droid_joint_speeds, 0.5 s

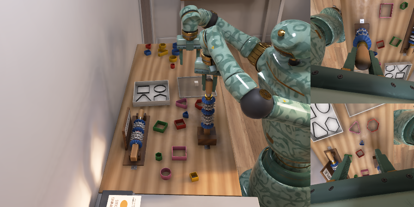R joints 137 57 -87 108 -121 144 106, 457 -280 283, 0 0 -100, -96 29 0, 60. L joints 128 0 -74 81 162 -137 19, 448 -57 285, -1 0 -100, 86 -50 -1, 27. Torso joints 178. Base. Camera 818 816 937, -13 -78 -61, -97 22 -6

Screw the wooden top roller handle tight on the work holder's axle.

[0.00, 0.00, 0.00, 0.00, 0.00, 0.00, 0.00, 0.45, 0.00, 0.00, 0.00, 0.00, 0.00, 0.01, -2.00, 0.81, 0.000, 0.000, 0.000, 0.000]
